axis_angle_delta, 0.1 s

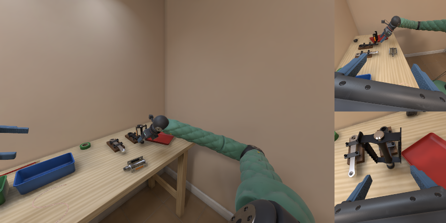R 723 -478 881, 71 -1 -71, -1 -100 0, 95. L 704 25 1076, -13 -93 -34, -94 23 -25, 110. Camera 126 -69 1284, 67 -68 -30, -71 -70 0

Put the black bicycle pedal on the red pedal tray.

right position: 0.3 0.2 0.4; rotation: 0.02 0.02 -1.00 3.0
left position: 0.0 0.0 0.0; rotation: -0.33 0.35 -0.88 0.1
